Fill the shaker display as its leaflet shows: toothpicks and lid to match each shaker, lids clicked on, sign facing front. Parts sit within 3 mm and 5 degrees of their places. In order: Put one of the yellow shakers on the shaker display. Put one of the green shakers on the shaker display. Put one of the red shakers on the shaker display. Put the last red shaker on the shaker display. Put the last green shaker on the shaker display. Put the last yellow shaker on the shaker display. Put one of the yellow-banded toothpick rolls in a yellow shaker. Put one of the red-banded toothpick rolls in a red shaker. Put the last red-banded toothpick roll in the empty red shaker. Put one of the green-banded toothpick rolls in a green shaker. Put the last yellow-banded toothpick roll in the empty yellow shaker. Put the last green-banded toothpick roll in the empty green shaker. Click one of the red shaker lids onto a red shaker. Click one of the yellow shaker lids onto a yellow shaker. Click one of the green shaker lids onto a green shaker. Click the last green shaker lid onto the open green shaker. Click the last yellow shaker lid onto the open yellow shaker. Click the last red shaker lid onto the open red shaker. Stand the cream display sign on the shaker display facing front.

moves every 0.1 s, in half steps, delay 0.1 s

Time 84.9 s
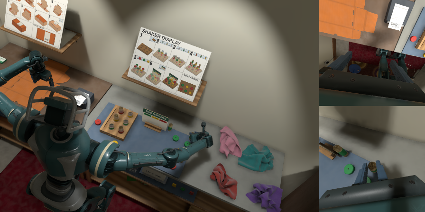C551 R600876503481571568596500527025e551818423 L368822531500600499592500460110e308799499

R490464500
R468456498
R444460496
R418466494
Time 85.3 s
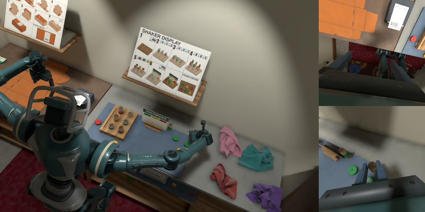C551 R597870503481571568596500526025e552814416 L368822531500600499592500460110e308799499

R401472493499498502500
R391480492
R388482496
R388484496
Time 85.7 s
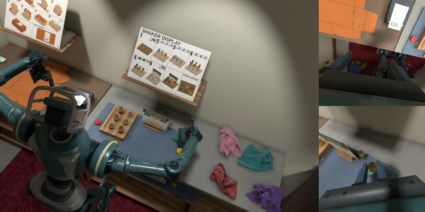C551 R577864501482571568596500526025e553809399 L368822531500600499592500460110e308799499

R390484497
R390484500
R389482504
R392482511500500500500
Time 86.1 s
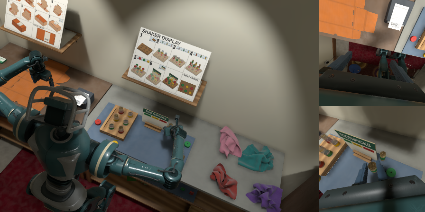C551 R554860501481571568596500527025e551808390 L368822531500600499592500460110e308799499

R392484517e503490515 Le501500498
R394484523
R396480527
R397482530
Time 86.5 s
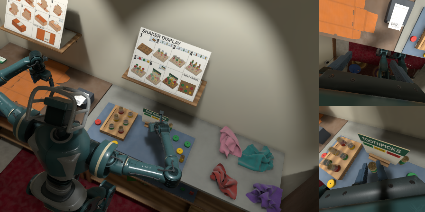C551 R531856504481571568596499527025e552806393 L368822531500600499592500460110e308799499

R399482534
R400482538
R403484538e499482588
R410486536
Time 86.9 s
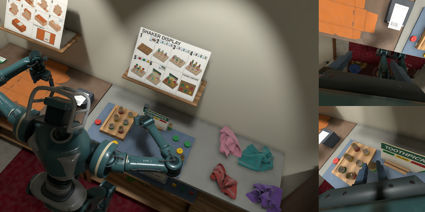C551 R508853511481571568596500527025e553804407 L368822531500600499592500460110e308799499

R422490530
R444498522
R463504514
R482504506
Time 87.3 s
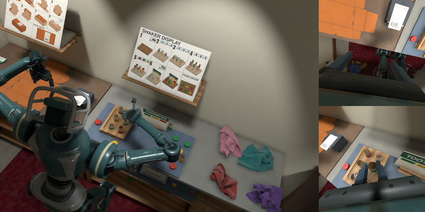C551 R492851518481571568596500527025e551802424 L368822531500600499592500460110e308799499

hold
hold
hold
hold
R501514498
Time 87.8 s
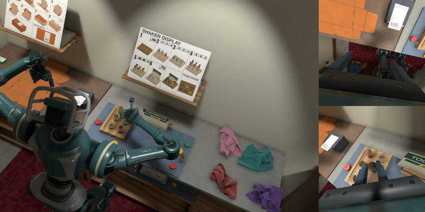C551 R489851519481571568596500527025e551802426 L368822531500600499592500460110e308799499

R501530498
R502538501
R502538501e499512504
R500540500 Le500498500
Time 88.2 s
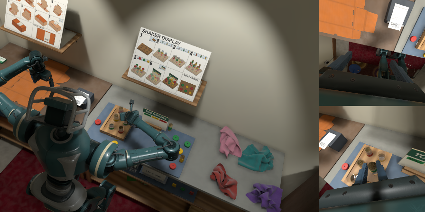C551 R490857519480571568596500527025e551805426 L368822531500600499592500460110e308799499

R500542500
R500536500
R500528500
R500516500
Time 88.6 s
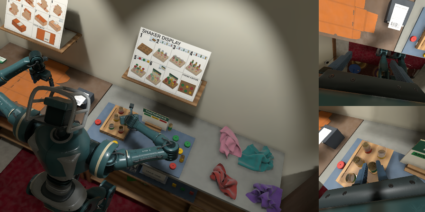C551 R490865519480571568596500527025e551808428 L368822531500600499592500460110e308799499

R498510499
R500504500
hold
hold
